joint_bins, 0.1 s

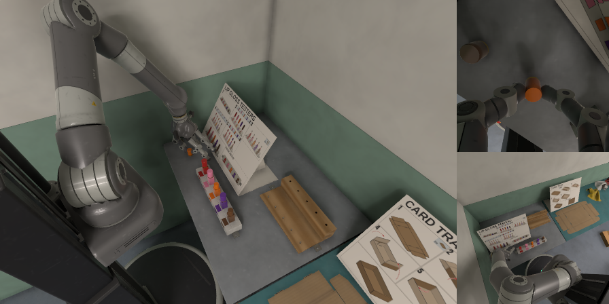R joints -61 45 -34 119 36 34 53, 455 224 44, 2 -6 -100, 40 -92 6, 16, tips 0 -20 175, 30 111 169, 0 19 177, -30 113 166. Torso joints 807. Base. Camera 47 -483 831, 47 51 -72, 71 -70 -3

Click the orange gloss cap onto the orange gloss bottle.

130 120 129 133 120 126 115 2 128 128 128 128 128 128 128 128 128 128 126 129 128 128 128 128
